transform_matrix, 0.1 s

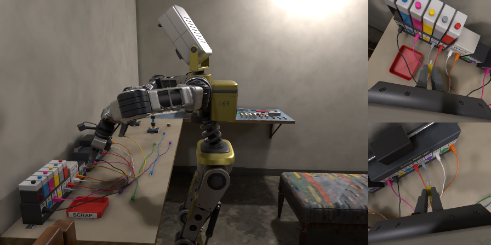R 453 -144 151, 40 -11 -91, -26 -97 0, 11. L 464 254 155, 42 10 -90, 22 -97 0, 11. Base. Camera 44 1190 579, 5 -96 -26, -100 -6 1
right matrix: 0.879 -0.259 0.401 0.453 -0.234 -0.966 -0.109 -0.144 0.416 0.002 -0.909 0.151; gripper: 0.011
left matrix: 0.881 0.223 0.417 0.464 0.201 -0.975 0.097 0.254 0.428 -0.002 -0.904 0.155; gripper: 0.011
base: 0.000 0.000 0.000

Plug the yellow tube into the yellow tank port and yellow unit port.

right matrix: 0.898 -0.130 0.420 0.476 -0.119 -0.991 -0.053 -0.101 0.424 -0.002 -0.906 0.131; gripper: 0.000
left matrix: 0.896 0.128 0.425 0.481 0.115 -0.992 0.056 0.283 0.428 -0.002 -0.904 0.135; gripper: 0.000
